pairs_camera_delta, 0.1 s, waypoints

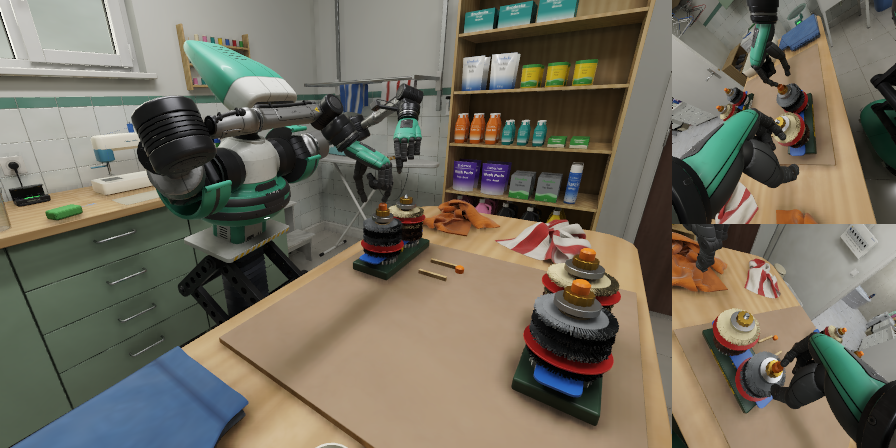R 91 -64 782, 5 94 34, 99 1 -16, 19, tips 15 23 124, 15 70 126, 6 44 74, -10 40 66, -21 39 60. L 188 -168 963, 3 94 35, 23 -35 91, 28, tips 15 -17 124, 15 -76 125, 6 -44 74, -10 -41 66, -22 -39 60. Base. Camera 413, -3 -94 -35

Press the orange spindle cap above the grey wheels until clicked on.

R: position x=+38 y=-11 z=-18 rotation rx=+0.3 ry=+0.2 rz=+0.7 grip=+1 thumb thumb_x=+0 thumb_y=+0 thumb_z=+0 index index_x=+0 index_y=+0 index_z=+0 middle middle_x=+0 middle_y=+0 middle_z=-1 ring ring_x=+0 ring_y=-1 ring_z=-1 little little_x=-1 little_y=+0 little_z=-1 | L: position x=+0 y=+0 z=+0 rotation rx=+0.0 ry=-0.5 rz=-0.2 grip=-1 thumb thumb_x=+0 thumb_y=+0 thumb_z=+0 index index_x=+0 index_y=+0 index_z=+0 middle middle_x=+0 middle_y=+0 middle_z=+0 ring ring_x=+0 ring_y=+0 ring_z=+0 little little_x=+1 little_y=+0 little_z=-1 | base forward=+0 left=+0 turn_left=+0.0
